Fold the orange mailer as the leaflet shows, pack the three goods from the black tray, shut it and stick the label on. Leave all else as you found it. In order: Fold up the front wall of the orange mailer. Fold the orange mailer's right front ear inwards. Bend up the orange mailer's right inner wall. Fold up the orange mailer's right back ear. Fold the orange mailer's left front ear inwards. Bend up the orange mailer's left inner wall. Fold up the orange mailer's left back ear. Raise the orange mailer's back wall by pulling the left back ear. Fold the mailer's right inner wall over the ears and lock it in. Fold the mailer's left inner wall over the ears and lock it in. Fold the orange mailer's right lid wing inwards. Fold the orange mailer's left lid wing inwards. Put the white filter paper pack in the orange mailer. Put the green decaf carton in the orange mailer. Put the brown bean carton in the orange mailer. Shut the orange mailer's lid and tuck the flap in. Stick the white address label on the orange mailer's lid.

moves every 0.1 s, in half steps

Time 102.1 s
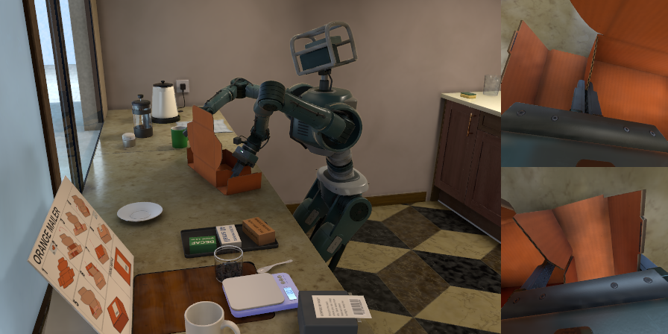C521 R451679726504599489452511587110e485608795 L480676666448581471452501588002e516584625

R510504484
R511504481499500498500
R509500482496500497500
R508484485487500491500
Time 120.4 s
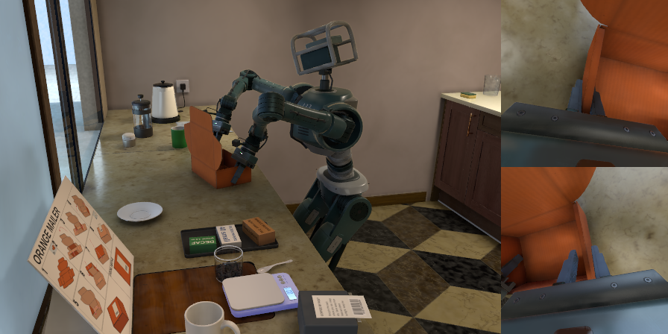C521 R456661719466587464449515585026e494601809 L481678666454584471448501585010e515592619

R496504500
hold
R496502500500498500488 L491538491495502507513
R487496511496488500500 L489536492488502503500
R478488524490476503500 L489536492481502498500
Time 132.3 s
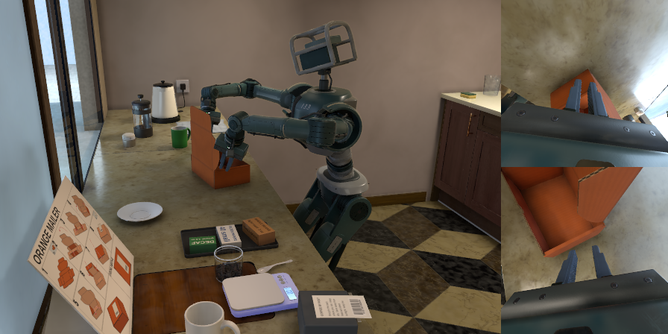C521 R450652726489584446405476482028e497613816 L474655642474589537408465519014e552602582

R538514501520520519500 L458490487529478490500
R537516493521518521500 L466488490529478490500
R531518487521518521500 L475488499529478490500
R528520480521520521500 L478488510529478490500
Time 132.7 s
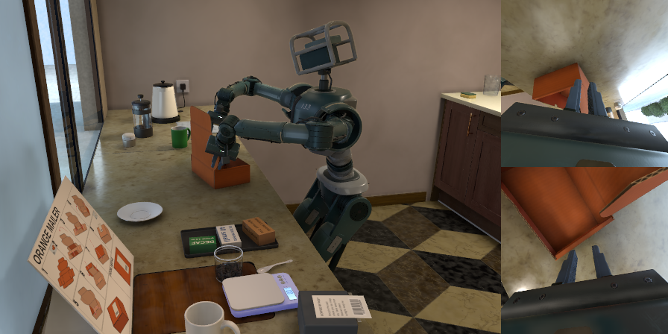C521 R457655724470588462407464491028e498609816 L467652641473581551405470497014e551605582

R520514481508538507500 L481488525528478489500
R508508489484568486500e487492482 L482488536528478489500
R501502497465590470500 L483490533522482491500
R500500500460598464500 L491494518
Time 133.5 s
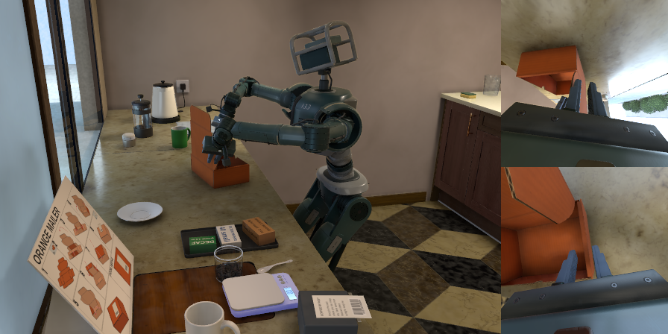C521 R458658721462587469448507585028e494610811 L463650647470573561405479479014e548607583

R456590474501512520496
R453592472500502522500
R465574479499500516482
R482550491
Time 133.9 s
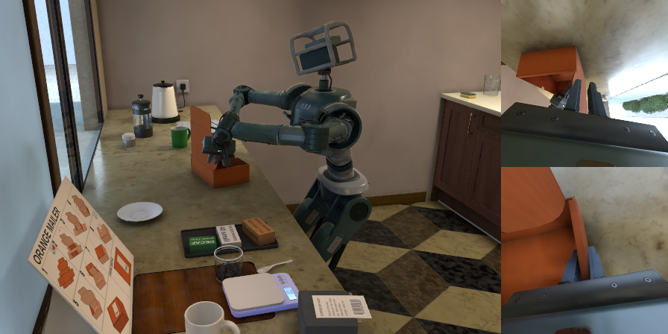C521 R449675716449581472453501588013e489619805 L464650647470574561405479479014e548607583

R493530499499498503500
hold
L496504500502500499500
hold
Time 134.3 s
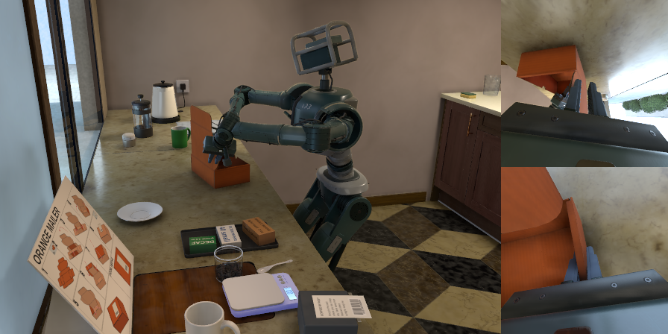C521 R449675716448581472452500588010e489619805 L464650647470573561405479479014e548607583

hold
L518502514511490495514
L537502531522480491528e539506483
L533504546530478488500e533506486
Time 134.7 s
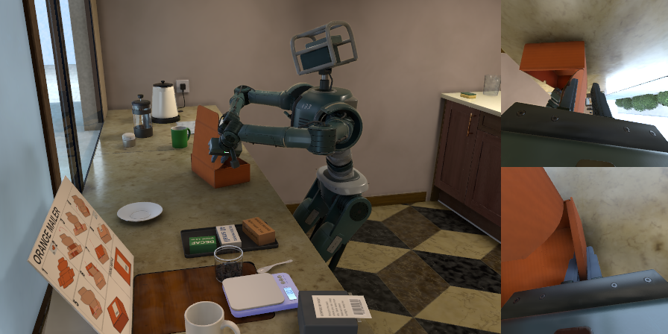C521 R449675716448581472452500588010e489619805 L468650650467569565406483471025e552608581

L515500553530478488525
L493502554530478488500
L477504553528480489500
L465504548519486493492
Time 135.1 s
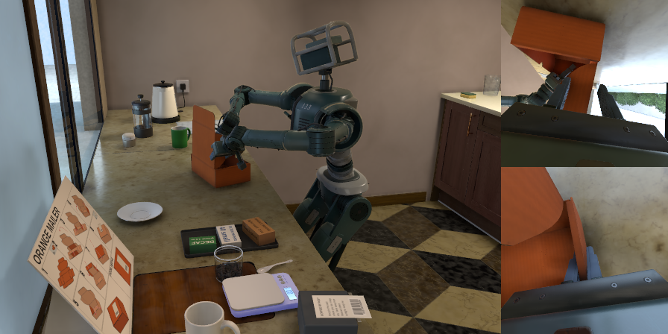C521 R449675716449581471451501587010e489619805 L468650662461557573412500453050e552609581

L461502543508494498477
L458500534
L462502523500500500474
L470502512
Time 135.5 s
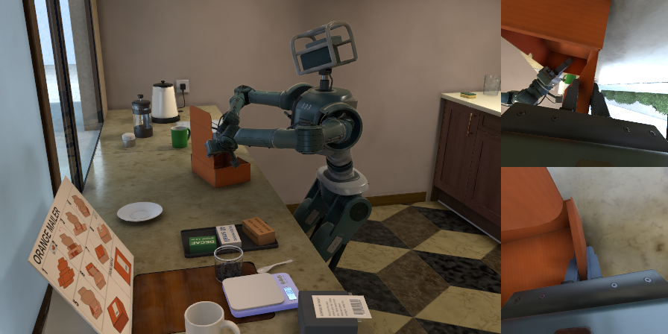C521 R449675716449581471451501587010e489619805 L461650668460556573412500452016e543609585

L480502505502500499486
L486502503
L487504502500500500500
hold
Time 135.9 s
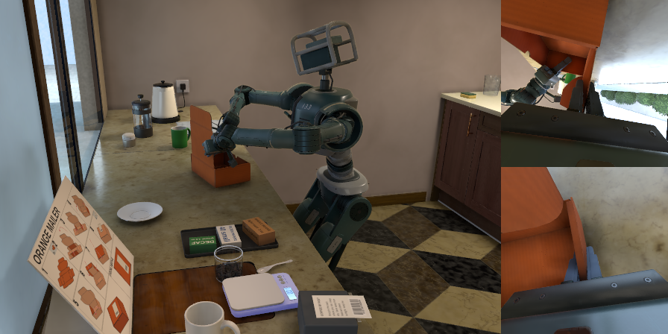C521 R449675716449581470451501587010e489619805 L459650668461555573412501452007e542609586

L489504501500500500497
hold
hold
L499504503499500503511
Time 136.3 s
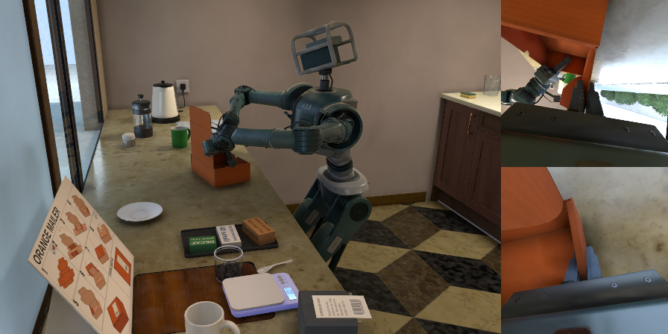C521 R449675716449581471452501587010e489619805 L459650668461555573412502452007e541609586

R496530497501500502511 L508504503499500503525
L521504497
R497524499500500500515 L531504485500500500526
R508496507499500494500 L535504467
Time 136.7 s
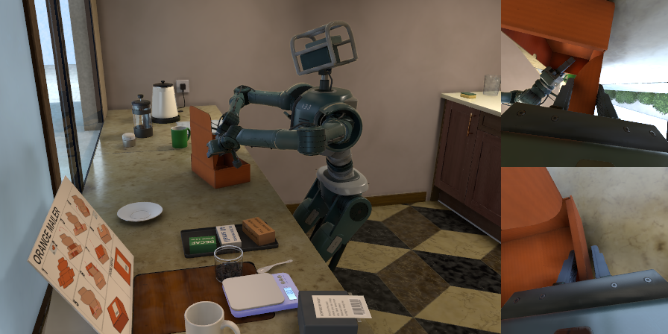C521 R450676716450582471452501587026e489619805 L464650667460555573412500452038e545609584

R518460514499500485500e511470519 L537504449496500497533e557500475
R527424518492498479500e522458532 L550500429484500494500e566488477
R527408523489496477514 L561498415471504492500e568480480
R509430538498486483500 L553504403464504491500
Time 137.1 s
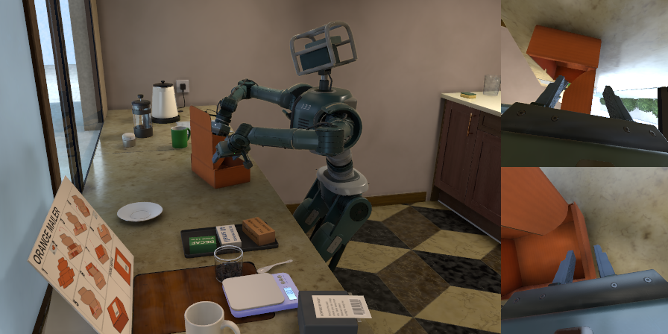C521 R455663720463587467451512587035e493612810 L474650653463564568412499453071e559608579

R488454553509474491500 L537510398463506487500
R478466555513468496500 L523514391462506485500
R477462549513466496500 L514516387463506487500
R477456540513466496500 L508516383463506487500
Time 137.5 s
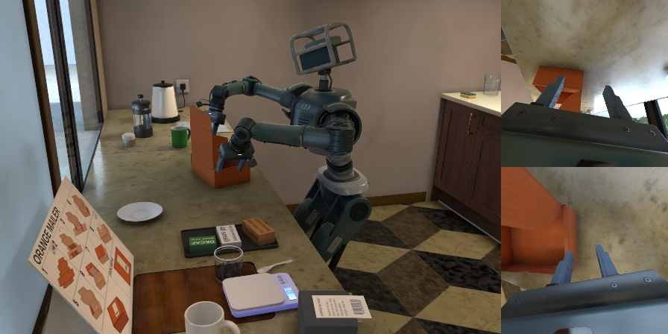C521 R451654730474591468435508575040e497610816 L480652631471582550410494457071e566607577

R476452534513464496500 L503518383464506484500e493486503
R474448528512464497500 L499518383464506484500e483482506
R472446525511466495500 L497518384463508487500e483484506
R471440518511466495500 L499520383463508487500e481488507
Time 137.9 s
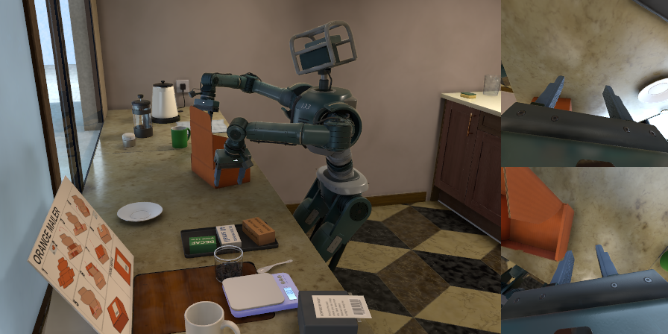C521 R445641738487595471416505554040e496606813 L480656604484595525407493465071e564604578

R469436513511464495500 L500520382462508485500e479488508
R466430508509464496500 L503520383464506484500e481492507
R470432501507460497500 L504522385464506484500e481494507
R481456498506436508500 L507526386464508484500e475496508
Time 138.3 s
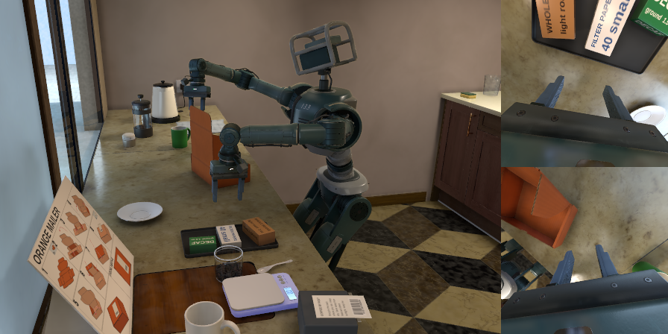C521 R439627739498597474404505528040e491599804 L481661579495600500404495471071e560602579

R493484499504408522500 L506528388465508484500e471496510
R498500501502394528500 L507530390466508481500e468500511
R500502500502398528500 L507528399467508483500e468516507
R500502500502436517500 L504520436479504488500e479518503
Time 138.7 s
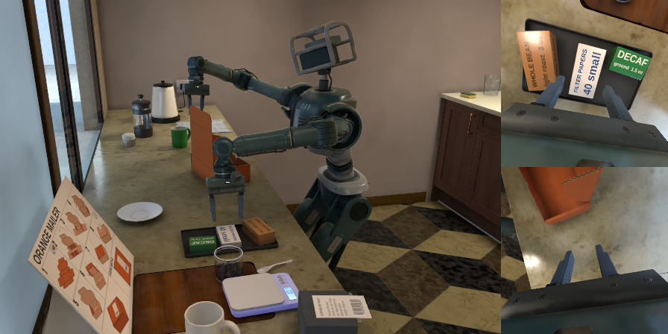C521 R439626739497597475410487459040e490600802 L483666558507597478403502477071e553603581

R500502500501476506500 L501510475
hold
R500500500500500500500
hold
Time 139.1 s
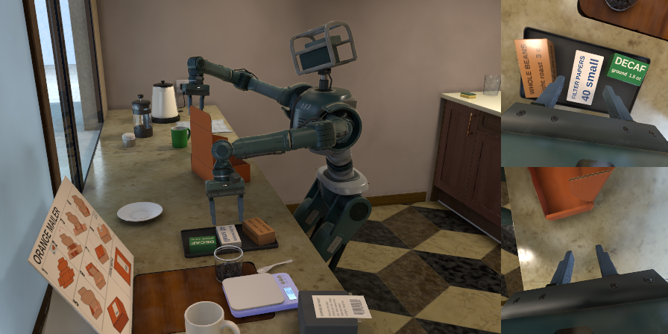C521 R439626739498597475412486455040e489600802 L483667556508597476403502477071e552604581

L500500500
R503500501
R504498500 L503498501
R504496500
hold
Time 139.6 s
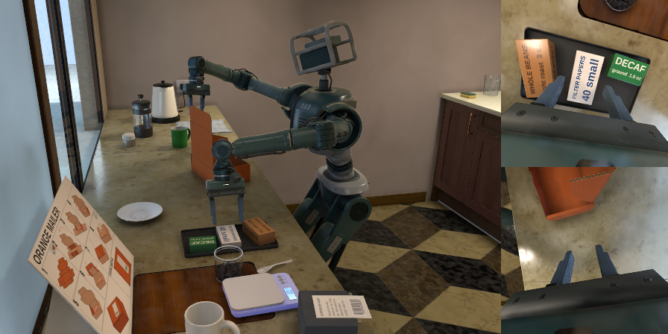C521 R439626739498597475412486455040e490600802 L483667557508597476403502477071e553604581

hold
hold
L500518500501500502497
L498536501501502502496
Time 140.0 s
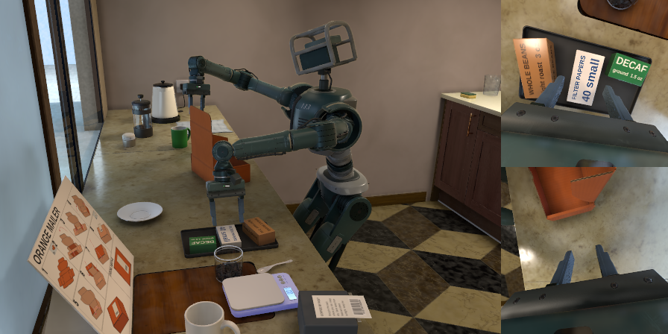C521 R439626739498597475412486455040e490600802 L483669557507597476403501477071e553605581

L498544501501502502500
L496542502
L498534501501500502497
L500526500
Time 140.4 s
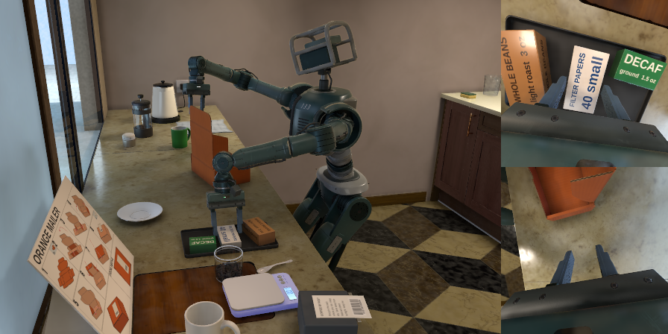C521 R439626739498597475412486455040e490600802 L483677557506597477403501478064e552608581

L500514500501500502497
hold
L500500500
L500500500500500500497
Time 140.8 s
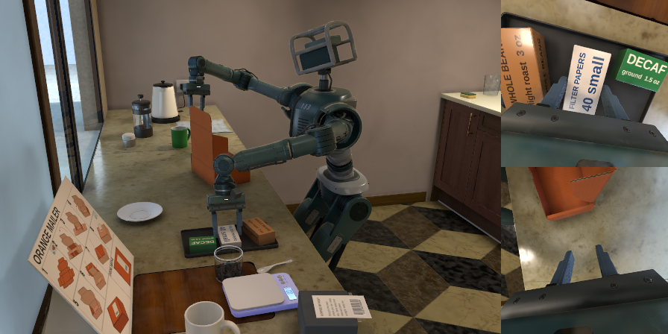C521 R439626739498597475412486455040e490600802 L483678557505597477403500478058e552609581

hold
L500500500499500498497
hold
L500498500
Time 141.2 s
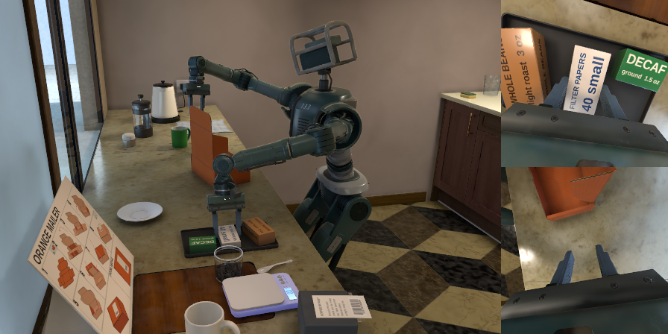C521 R439626739498597475412486455040e490600802 L483678557506597477403501478057e552608581

L500486500
L501470502
R500500500 L503440514501500502496
L506420526500500500509
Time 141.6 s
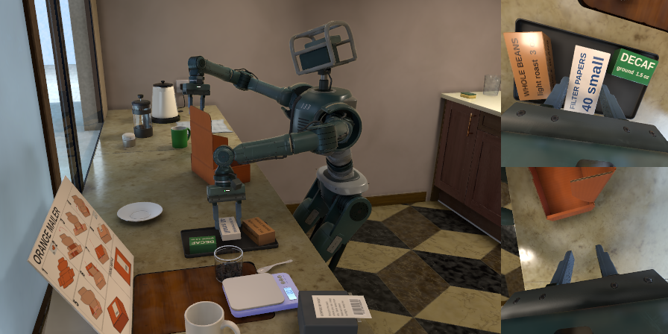C521 R439626739498597475412486455040e490600802 L483669559505597477403500478055e554606581

L504440522500500500497
hold
hold
L501502497500500500497
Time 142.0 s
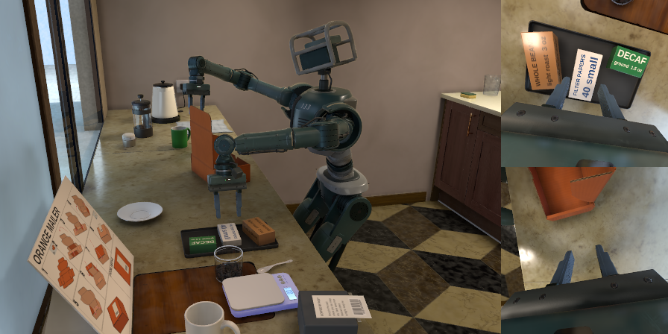C521 R439626739498597475412486455040e490600802 L484664561506597477403500478049e555604580

hold
L500500500500500500497
hold
L500500500500500500497
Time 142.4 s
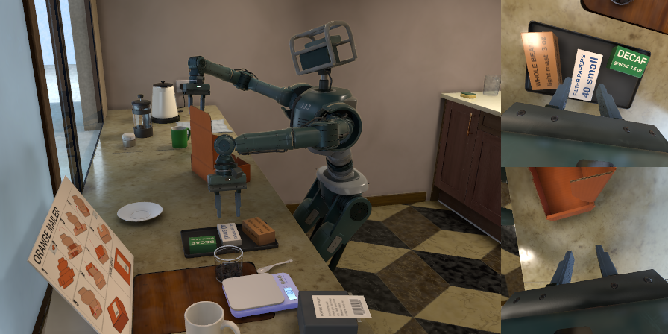C521 R439626739498597475412486455040e490600802 L484664561506597477403500478043e555604580

hold
L500500500500500500497
L499502498500500500530
L496508487
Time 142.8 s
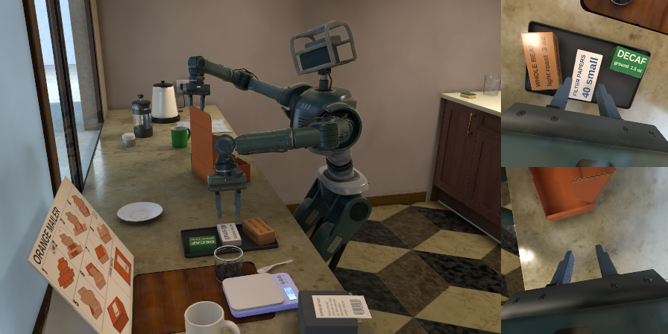C521 R439626739498597475412486455040e490600802 L484664560505597477402500478049e555604580

L494512474
L496510478
hold
hold
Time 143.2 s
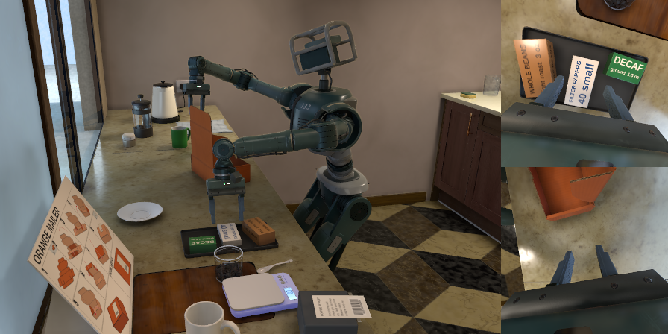C521 R439626739498597475412486455040e490600802 L483666557505597477403500478073e554605581

L498500501
hold
L501504502500500500497
L503526510500500500496
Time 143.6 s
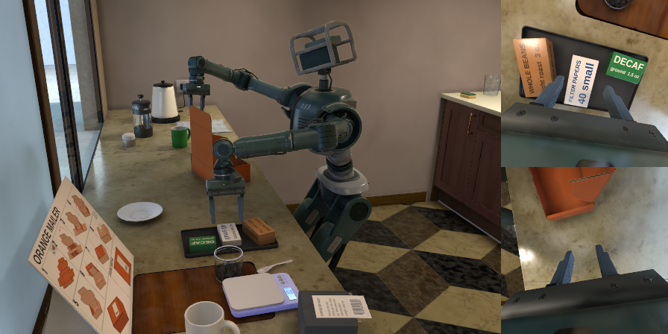C521 R439626739498597475412486455040e490600802 L483667557505597477403500478069e554605581

L502550519
L501550515500500500497
L501534506
L500524500500500500497
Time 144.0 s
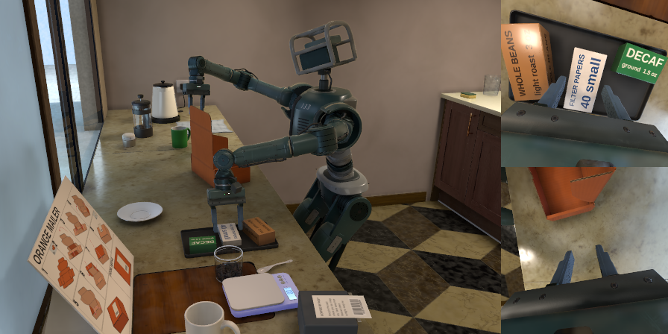C521 R439626739498597475412486455040e490600802 L483676559506597477402500478063e553608580

L500522500
L500514500500500500497
hold
hold
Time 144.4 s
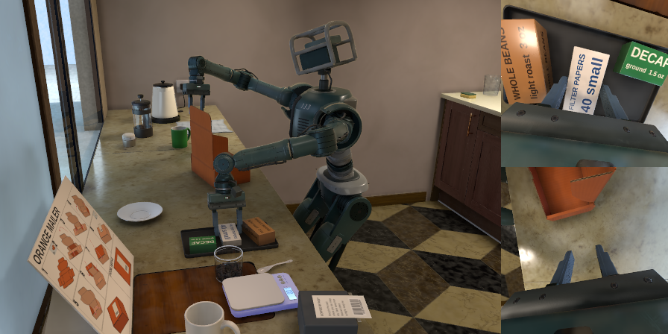C521 R439626739498597475412486455040e490600802 L483678559506597477402500478060e553609580

L500500500500500500497
hold
L500500500500500500497
hold
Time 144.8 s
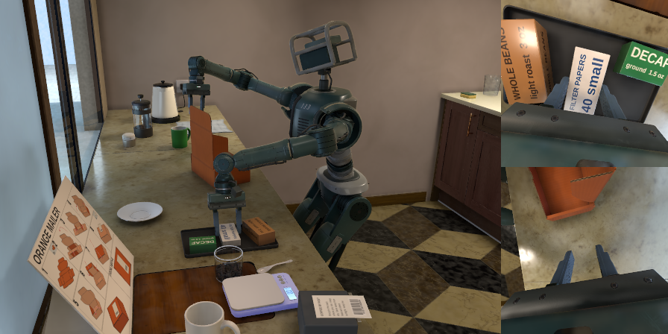C521 R439626739498597475412486455040e490600802 L483678559506597477402500478055e553609580

L500498500
L500488500
L499472503
L503442514
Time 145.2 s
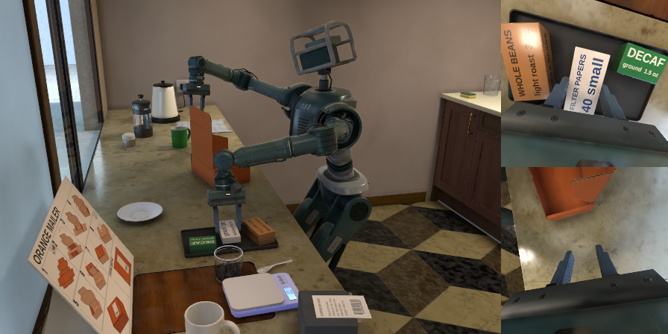C521 R439626739498597475412486455040e490600802 L483674560506597477402500478055e553608580

L506420526
L504438522
hold
L500500500
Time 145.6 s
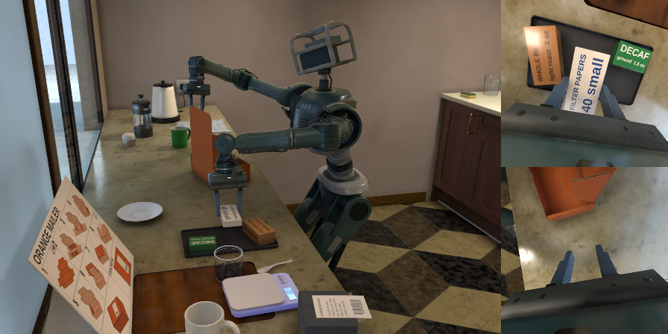C521 R439626739498597475412486455040e490600802 L484664564505597477402500478055e556605580

hold
L503498505500502500500
L508486540502510499500e513488498
L519474580502520499500
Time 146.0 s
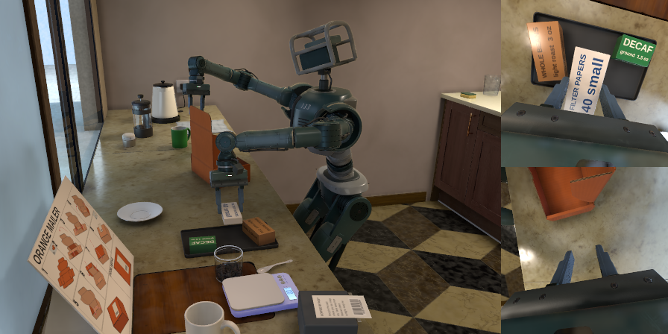C521 R439626738498597475412486455040e490600802 L485662569505597477402501483055e557604580

L524468604502526499500
L526472609504526498500
L525480610504526500500
L527488611504526500500
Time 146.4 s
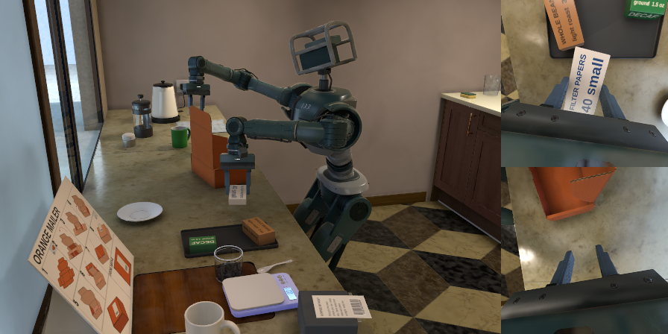C521 R439626739498597475412486455040e490600802 L490657592500598479400501502055e561602579

L530494612502526499500e497486504
L534498610502526499500e490482507
L534500610502526499500
L534502610502526499500
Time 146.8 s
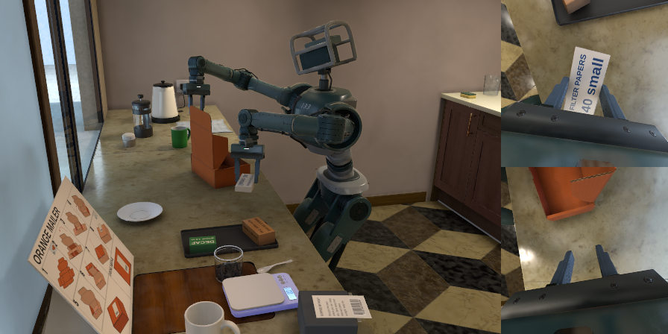C521 R439626739498597475412486455040e490600802 L497657615496598480402501521055e559599580

L527502611504526498500
L517500614504526498500e447472528
L505500615503528501500e432466542
L492500617501528502500e419466553
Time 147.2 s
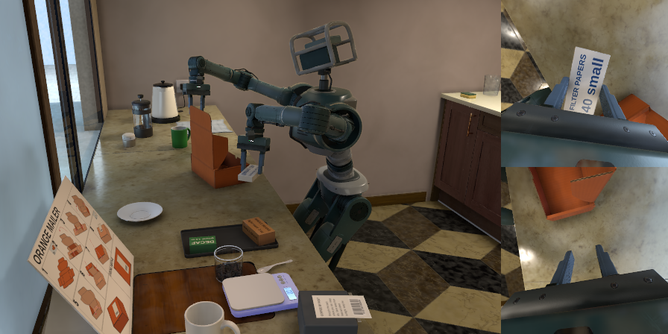C521 R439626739498597475412486455040e490600802 L500657639492598482408500540055e548594586

L484500614502528499500e413472564
L477500613502526499500e413476573
L473500613501526502500e417482580
L467500611501526502500e423486584
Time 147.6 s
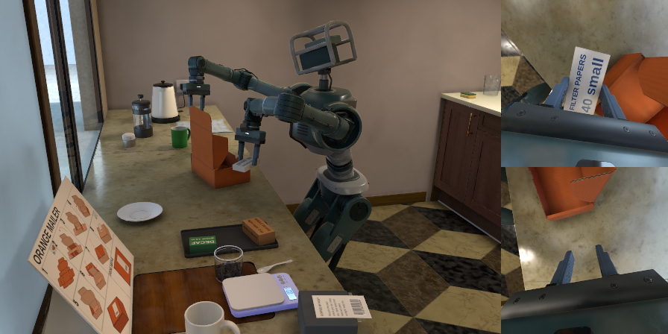C521 R439626739498597475412486455040e490600802 L495657663489598483418500557055e530588601

L456500606501526502500e431494587
L444500600501528502500e438500588
L435502596499528503500
L429502592499526503500
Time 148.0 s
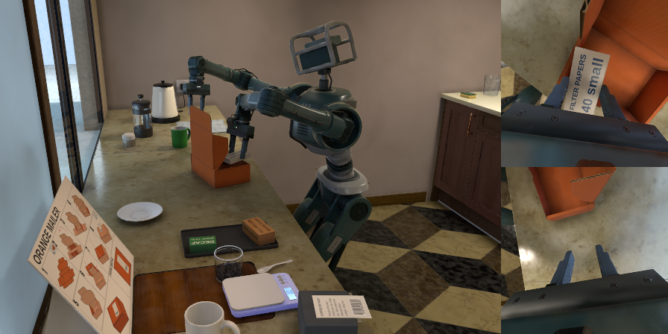C521 R439626739498597475412486455040e490600802 L483657684485598485431500572055e516588620

L426502589499526503500
L422504587499528503500
L419506584499528503500
L420508579499526503500
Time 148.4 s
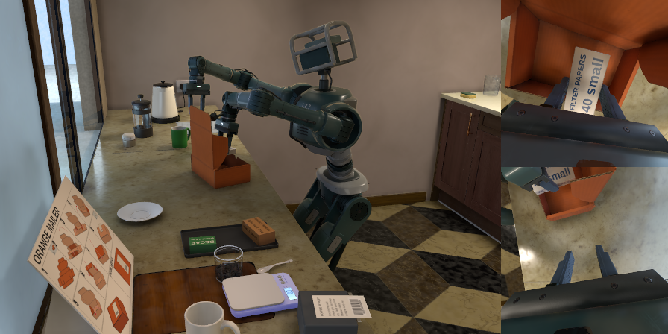C521 R439626739498597475412486455040e490600802 L469658701482597487444500583055e508592639

L447506550499516503500
L477502518
hold
hold
